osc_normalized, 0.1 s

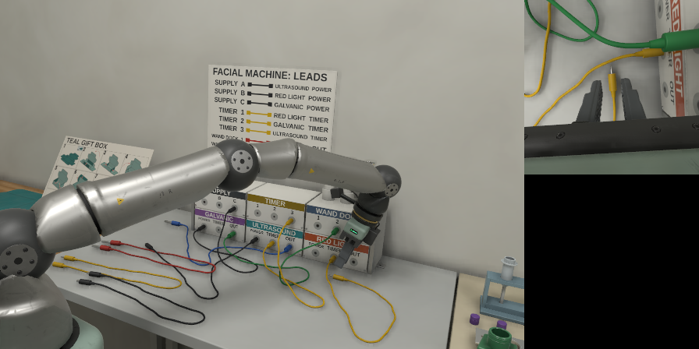R 660 -289 56, -3 34 -94, 100 6 -1, 23. Base. Camera -280 -630 509, 82 51 -25, 53 -84 4

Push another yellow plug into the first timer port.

[-0.002, 0.000, -0.058, 0.000, 0.000, 0.000, 0.59, 0.000, 0.000, 0.000]
